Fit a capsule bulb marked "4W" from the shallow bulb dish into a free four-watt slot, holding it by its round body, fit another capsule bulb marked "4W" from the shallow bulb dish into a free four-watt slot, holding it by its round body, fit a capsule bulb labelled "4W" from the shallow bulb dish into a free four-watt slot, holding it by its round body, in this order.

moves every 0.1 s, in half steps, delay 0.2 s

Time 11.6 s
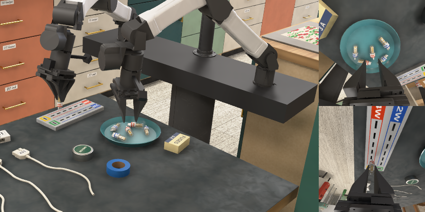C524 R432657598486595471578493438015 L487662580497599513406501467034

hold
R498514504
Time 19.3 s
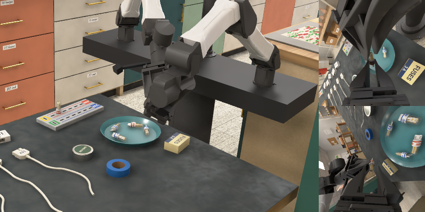C524 R499641576515544412536581547031 L498644573454575548588546511015

hold
hold
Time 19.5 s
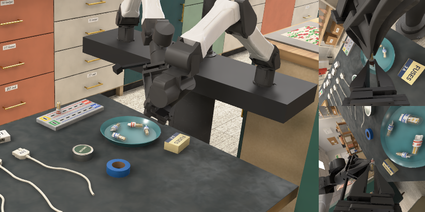C524 R499641576516544412536581547015 L498644573454575548588546511015

R498506494498500501494
hold
hold
L502508503506498498519
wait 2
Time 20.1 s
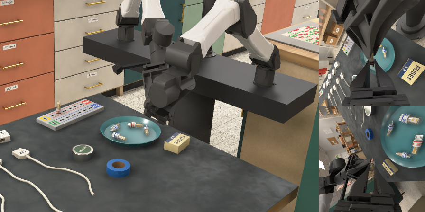C524 R499641576516544412536581547015 L498644573454575548588546511019

hold
hold
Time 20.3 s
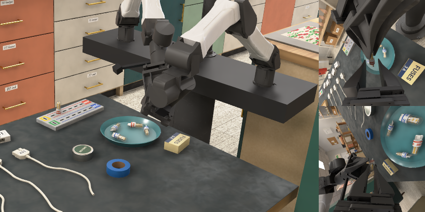C524 R499641576516544412536581547015 L498644573454575548588546511034

hold
L503508501
L504508499502500499500
R486504505505506494500 L507500488499502498500
R464500525516518484500 L516488470497504499500
